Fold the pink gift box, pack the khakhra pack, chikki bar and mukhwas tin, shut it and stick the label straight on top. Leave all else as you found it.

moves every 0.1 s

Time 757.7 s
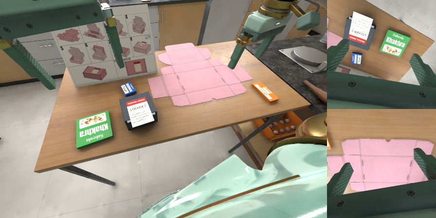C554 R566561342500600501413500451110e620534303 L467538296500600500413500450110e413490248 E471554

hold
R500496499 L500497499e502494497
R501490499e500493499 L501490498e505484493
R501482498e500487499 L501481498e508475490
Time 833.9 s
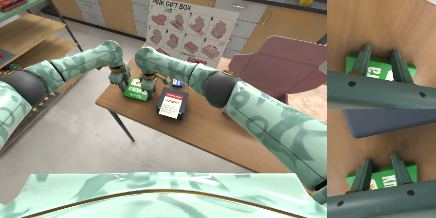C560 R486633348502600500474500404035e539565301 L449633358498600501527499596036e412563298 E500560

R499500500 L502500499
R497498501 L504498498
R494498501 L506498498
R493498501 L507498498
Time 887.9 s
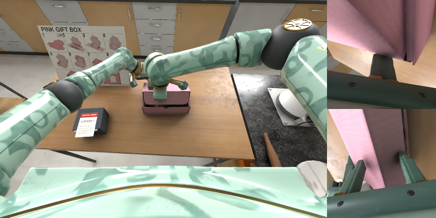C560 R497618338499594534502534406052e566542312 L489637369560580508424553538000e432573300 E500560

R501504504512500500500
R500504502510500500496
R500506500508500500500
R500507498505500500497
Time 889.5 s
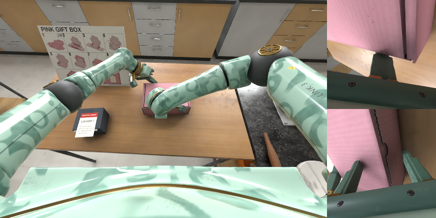C560 R497634331498588547502547412072e563553310 L489637369560580508424553538000e432573300 E500560

R500509498
R500506498
R500504499
hold
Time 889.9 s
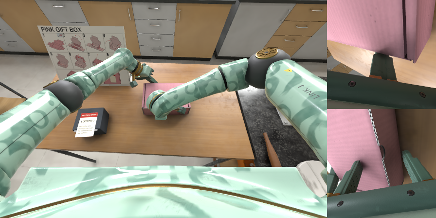C560 R497636331498588548502548412073e563555309 L489637369560580508424553539000e432573300 E500560

hold
hold
R500492499 L496494505
R500480499 L492489508
R500472500 L491487505
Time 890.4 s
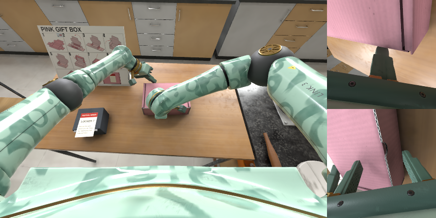C560 R497632330498588547502547412072e564552310 L488635371560580508424553538000e432571300 E500560

R503472499499501500460 L491487501
R518473498498503500460e517476503 L489484500
R535476496496506501460 L486481500
R547484494495508501467 L485479499500499500500
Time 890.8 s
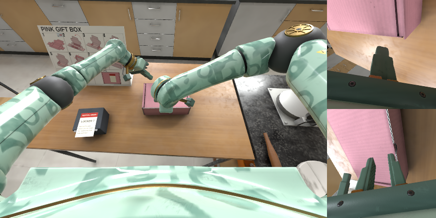C560 R505620330500590545498545410024e572543311 L483628371560580508424553538000e425569300 E500560

R553492493495509501500 L485479497500498499500
R555496493495509501500 L486480492499496498500
R555496493495510502500 L488481488497493497530e469494491
R555497493494510502500 L492484483496490496500
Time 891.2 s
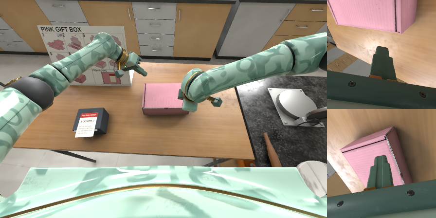C560 R528617327503593538484538409000e594538305 L477619368561579511423555532006e413567297 E500560

R555497493494509501500 L496487479496488495500
R555496493495509501500 L498491476495487494500
R555496493495510501500 L499493475494486494500
R554497493494510501500 L500494476495486494500
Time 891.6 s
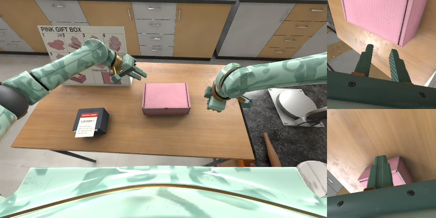C560 R553616325505596529470529409000e615536291 L475615358564575519423563512030e399567289 E500560

R554497493494509501500 L501494476495487495500
R554496493495509501500 L501494477495487495500
R553496493495509502500 L500494476495486494500
R553496494495509502500 L500494476495486494500
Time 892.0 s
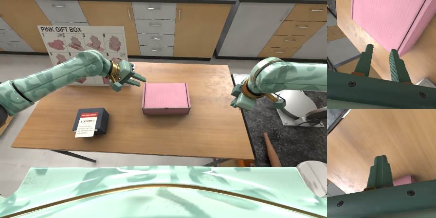C560 R577615322506598520457521412000e630535273 L476612348565571527428569491030e390567281 E500560

R554496494495510501500 L500494476495486494500
R555496494495510501500 L501494476495486494500
R553496494495509501500 L501494477494487495500
R542497495496507501500 L500495482495489496500
